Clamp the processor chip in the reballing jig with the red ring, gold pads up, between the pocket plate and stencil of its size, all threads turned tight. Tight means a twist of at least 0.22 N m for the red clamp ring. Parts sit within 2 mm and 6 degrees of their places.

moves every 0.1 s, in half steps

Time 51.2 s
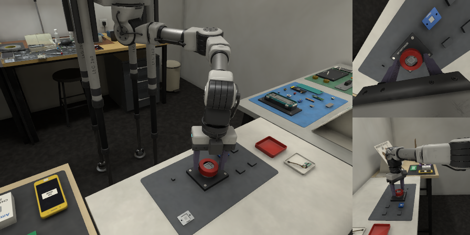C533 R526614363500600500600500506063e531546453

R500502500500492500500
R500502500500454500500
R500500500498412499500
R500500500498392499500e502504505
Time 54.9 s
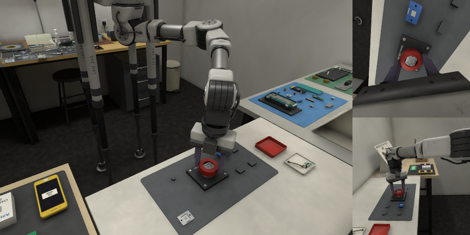C533 R526614363499600500594501466055e530540452

hold
hold
R500500500500500500490
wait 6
R500500500500546500500
R500500500500594500500
R500502500500610500500
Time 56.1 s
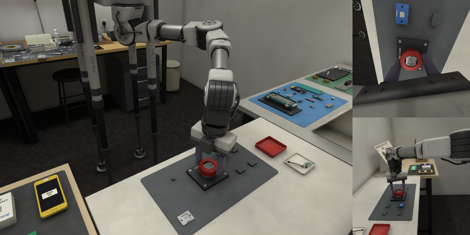C533 R526614363500600500577500436055e530541452

R500502500502610501500
R500502500502610501500
R500502500502610501500
R500502500502610501500
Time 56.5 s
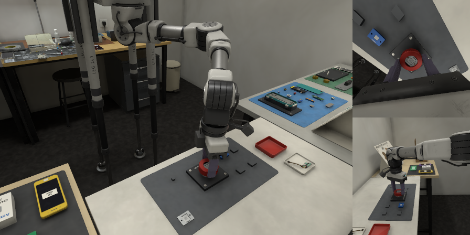C533 R526614363500600499504499400055e531542453

R500502500504610502500
R500502500504612502500
R500502500503612499500
R500502500503610499500
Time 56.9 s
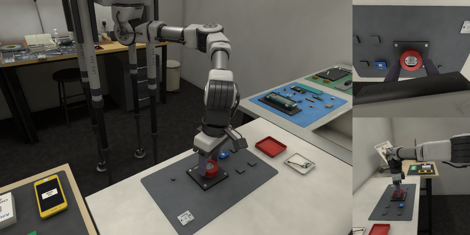C533 R526614363499600499428499430055e531544453

R500502500503610499500
R500502500503610499500
R500502500503610499500
R500502500503612499500
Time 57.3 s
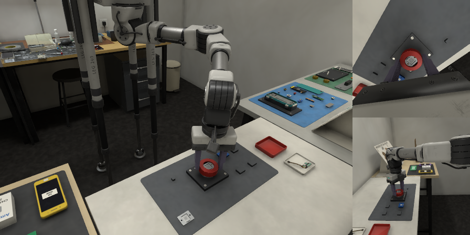C533 R526614363499600500400499506055e531545453

R498502499502612501500
R498502499500610500500
R498502499502610501500
R498502499502610501500
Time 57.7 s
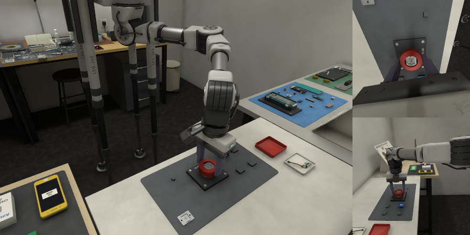C533 R526614363501600500438500578055e531545453

R498502499501612503500
R498502499503612503500
R498502499503610503500
R498502499504610502500
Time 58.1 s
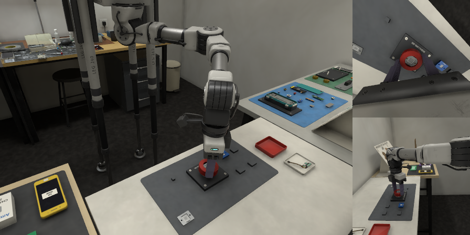C533 R526614363500600499517501599055e531546453

R498500499504610502500
R498500499504610500500
R497500501503612499500
R497500501503612499500
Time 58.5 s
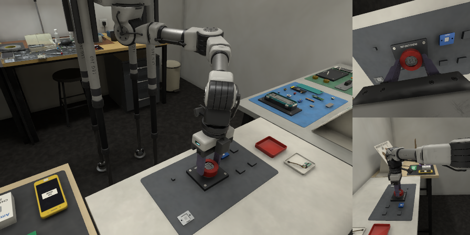C533 R526614363499600499585501553055e531547453

R499500502503602499510
R500500500503564499508
hold
R500500500501504498500
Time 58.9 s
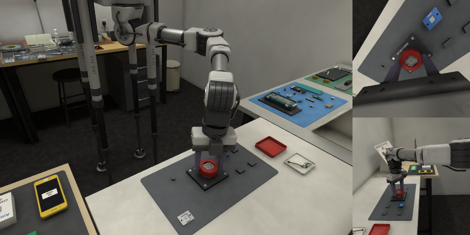C533 R526614363499600500600501507059e531547453

hold
R500500500
R500500500500492500500
R500500500500452500500
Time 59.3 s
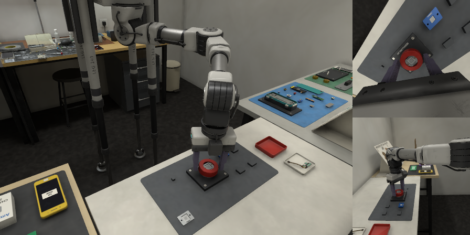C533 R526615363500600500600500508063e531547453

R500500500500410500500
R500500500498394499500
R500500500498390499500
R500500500500390500500e500506500
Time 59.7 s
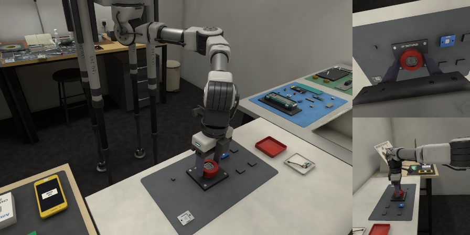C533 R526615363500600500568500574063e531546453

R500500500500390500500
R500500500499390497500
R500500500499390497500
R500500500498388499500
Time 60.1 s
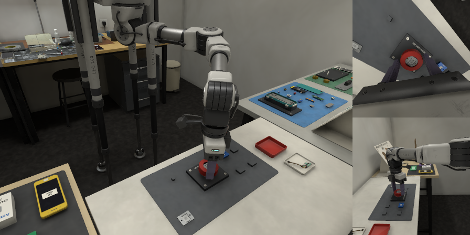C533 R526615363500600500491500600063e531546453

R500500500500396500500
R502500501500436500500
R500500500
hold
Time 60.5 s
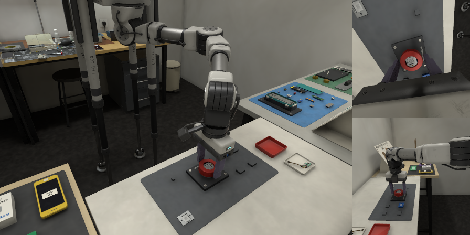C533 R526615363500600500444500583063e531546453

R500500500500500500484
hold
hold
hold
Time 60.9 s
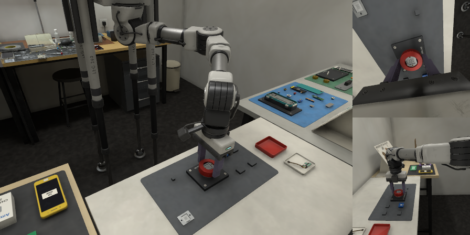C533 R526615363500600500444500583056e531546453

hold
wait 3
R500500500500540500500
R500500500500580500500
R500500500500594500500
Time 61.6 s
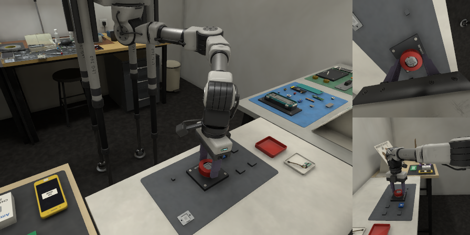C533 R526615363500600500471500596055e531546453

R500500500501594503500
R500500500501596503500
R500500500502594501500
R500500500502580501500
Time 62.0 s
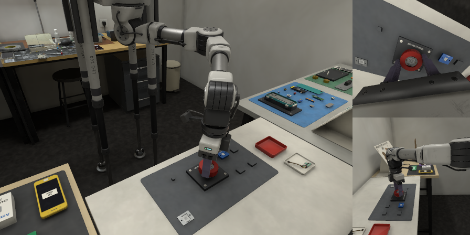C533 R526615363500600500541500591055e531546453

R500500500502564501500
R500500500500548500500
R500500500501536498500
R500500500501520498500
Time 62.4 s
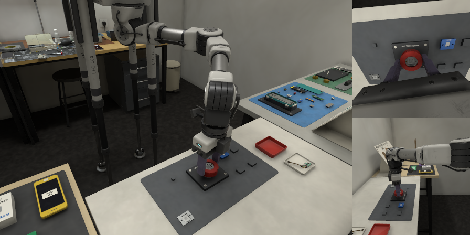C533 R526615363500600500572500569055e531547453

hold
hold
R500500500500502500515
hold
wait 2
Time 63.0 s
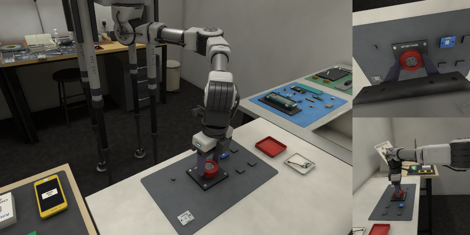C533 R526615363500600500574501567058e531547453

hold
hold
R500498500
R500488500
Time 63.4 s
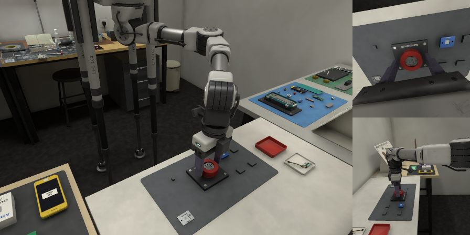C533 R526614363500600500574500567070e531547453

R500476500
R500454500
R501432498
R500422500
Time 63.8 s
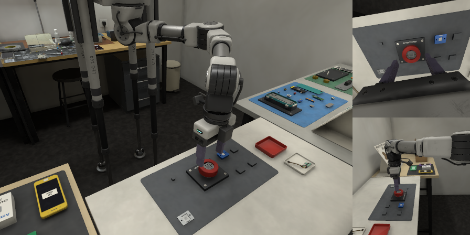C533 R526603363500600500574500567070e531542453

R498426499
R498446499
R500468500
R500486500
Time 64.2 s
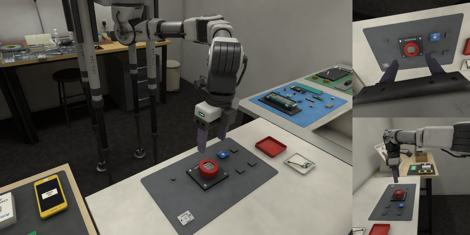C533 R526592363500600500574500567070e530536454

hold
hold
R500500500
hold
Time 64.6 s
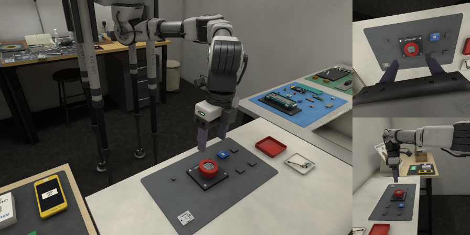C533 R526592363500600500574500567070e530535453

hold
hold
hold
hold
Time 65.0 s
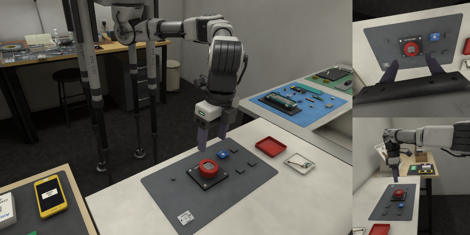C533 R526592363500600500574500567070e530535453

done
